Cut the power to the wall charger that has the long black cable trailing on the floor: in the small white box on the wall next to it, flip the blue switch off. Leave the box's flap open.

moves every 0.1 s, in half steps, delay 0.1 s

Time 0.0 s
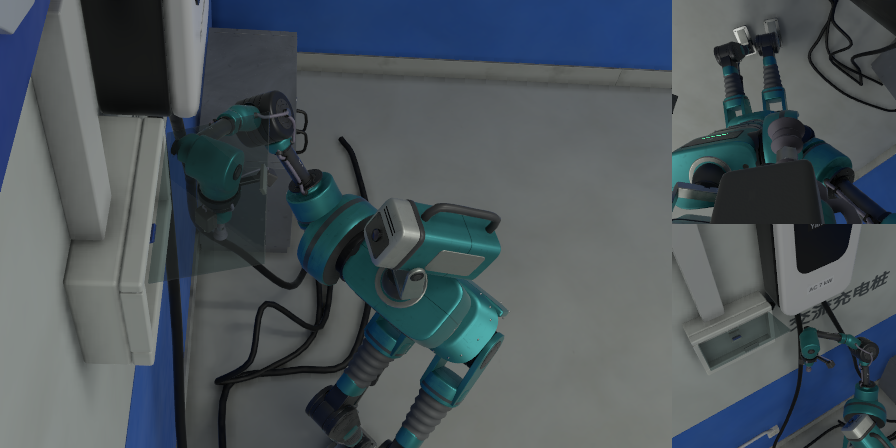C552 R478821494500600500428500569040e494810554

hold
R502496506498504502500
R505492514496510506500
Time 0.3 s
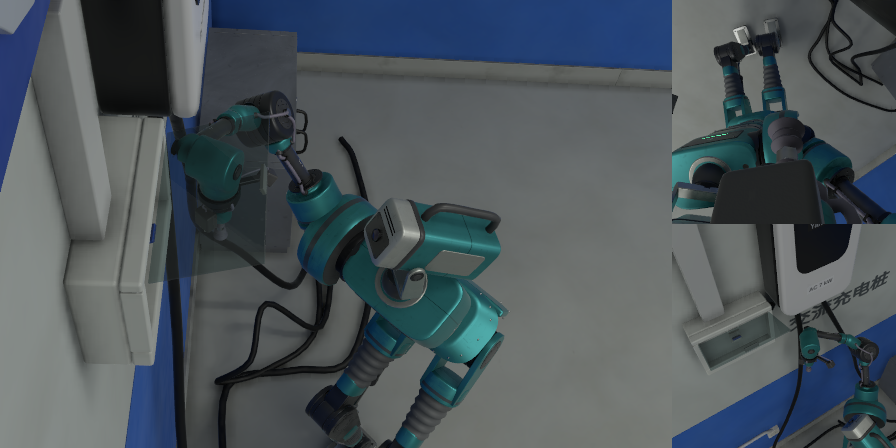C552 R479821495499600499429500570040e494810554

R509486528492518510500e505506530
R514482539489526512500e508510544
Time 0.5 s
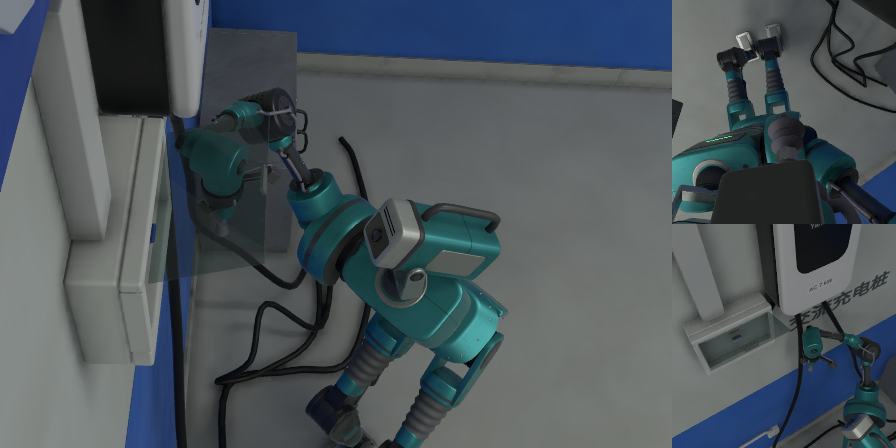C552 R480819499494600495436500577040e495811558

R516480547485530511500e520508551
R516480547483530513500
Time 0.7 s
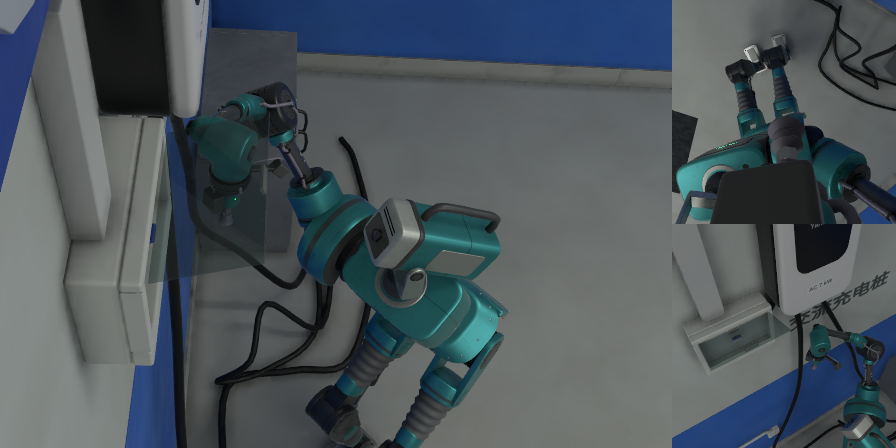C552 R481817503490599492443501582040e497812563

R516484547483530511500
R518486545484530509500
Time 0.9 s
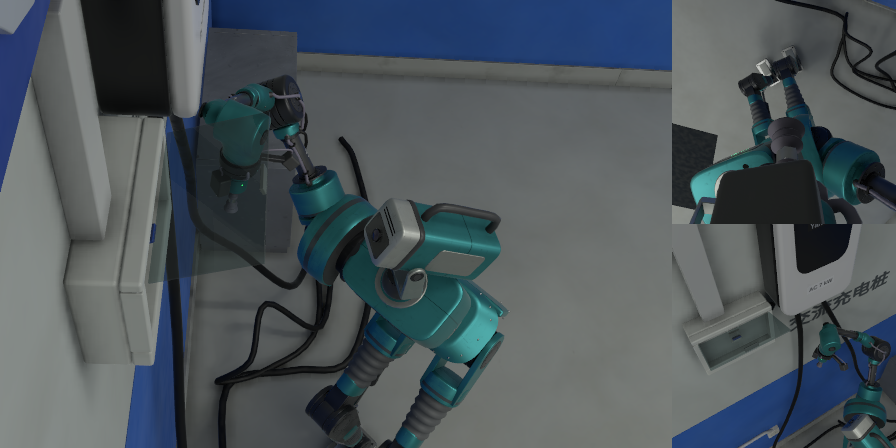C552 R484815509483597485455505589040e500813569

R518490545482530509500
R518492545482530509500e530518551
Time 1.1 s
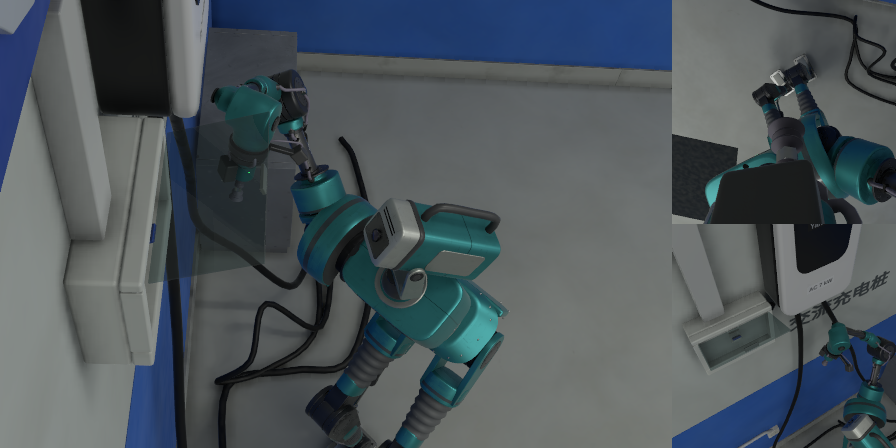C552 R485814513479596482462509592040e502815575

R518494545480530509500e530520551
R518496545478530507500e524526549
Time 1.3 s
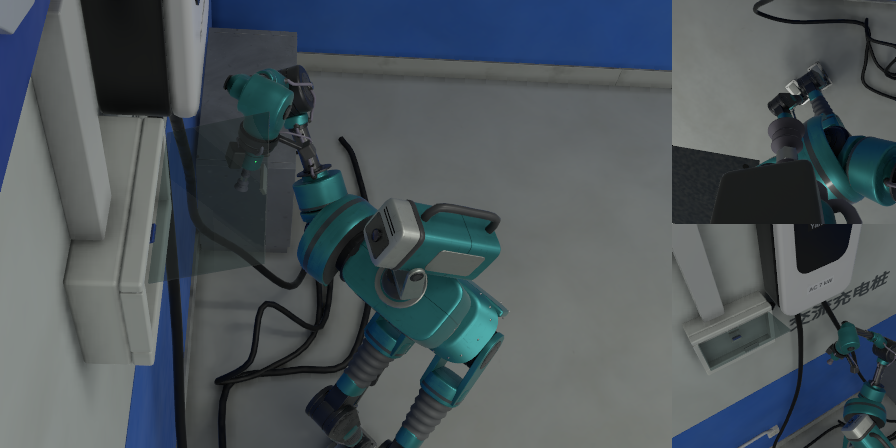C552 R487813518473594477473516595040e505817581

R518498543478528505500
R518500541478526505500
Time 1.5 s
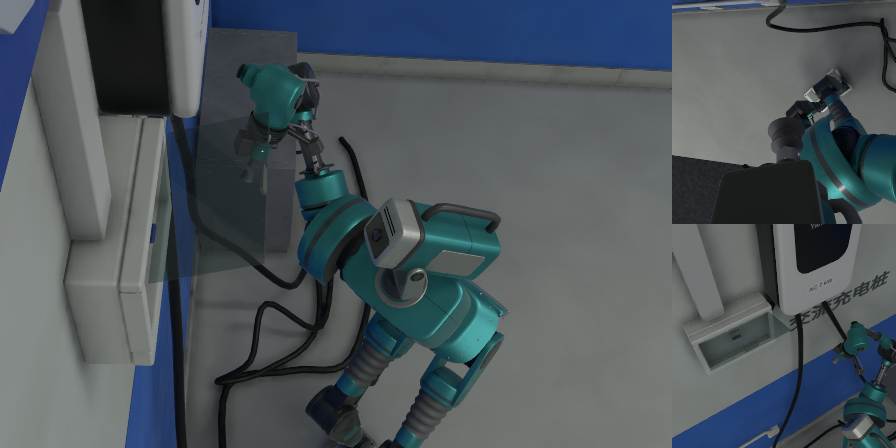C552 R489813523468591472483524596040e508821586

R518502541476526505500
R518504539474526505500
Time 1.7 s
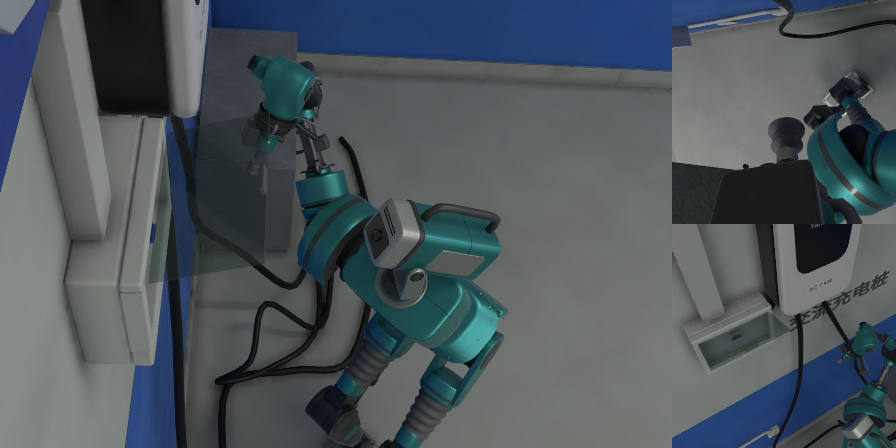C552 R491813527464587467492532594040e509825591

R516508539474526503500
R518510537474524501500
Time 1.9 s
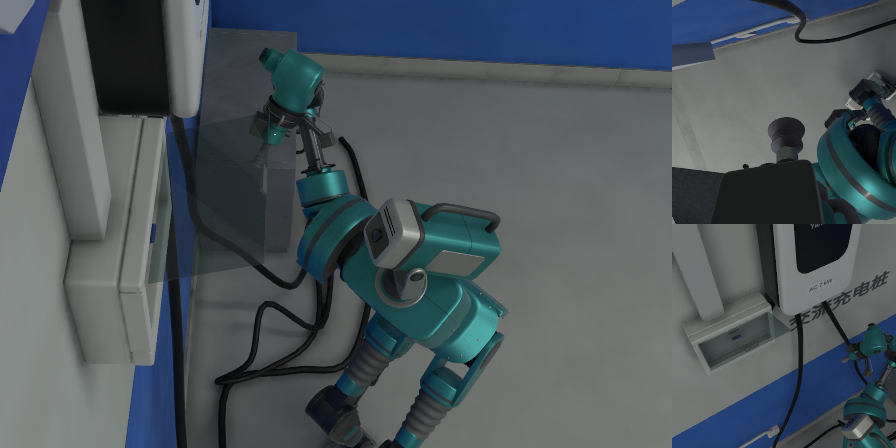C552 R493814531459583462501542591040e510829595

R518512533472522501500
R517512531472522501500e514544535
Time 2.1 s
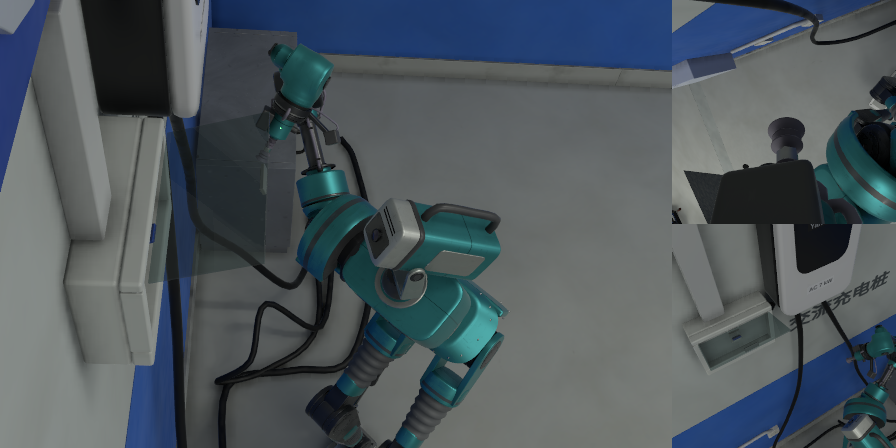C552 R495816535455578457508552585040e510834599

R517514529472522501500
R519516529470520501500
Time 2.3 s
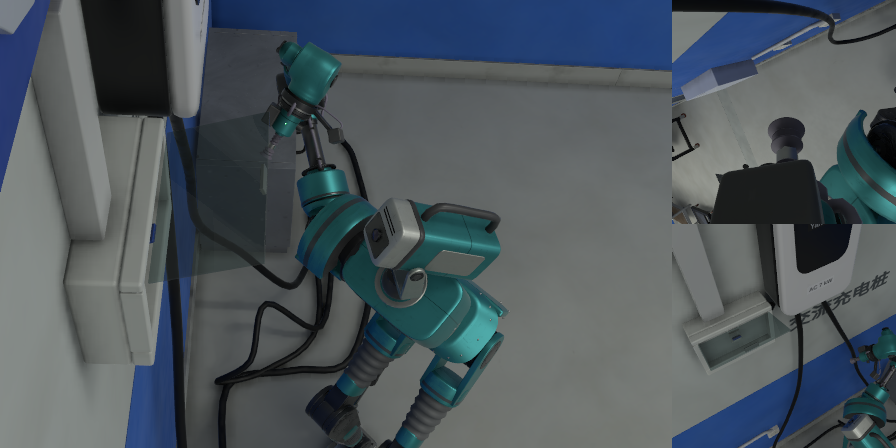C552 R497817538451573453515561578040e512839602

R517518525468518498500
R515518523468518496500
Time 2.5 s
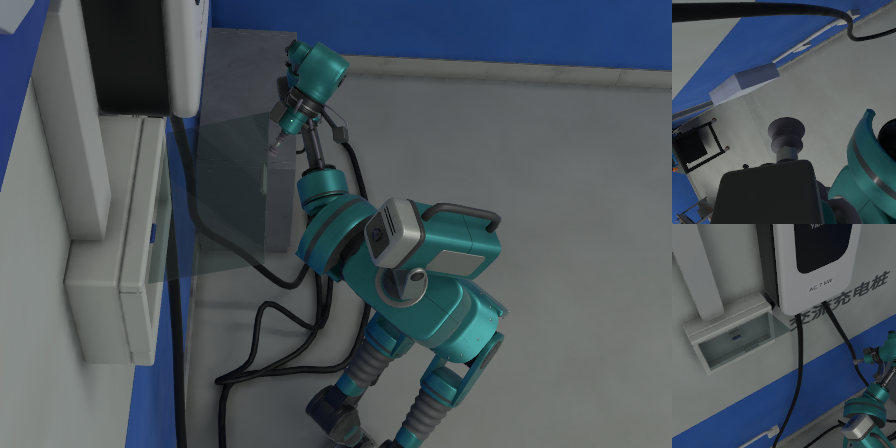C552 R499819541448567447520570569040e511845605

R517520521468516498500
R517520517468514498500
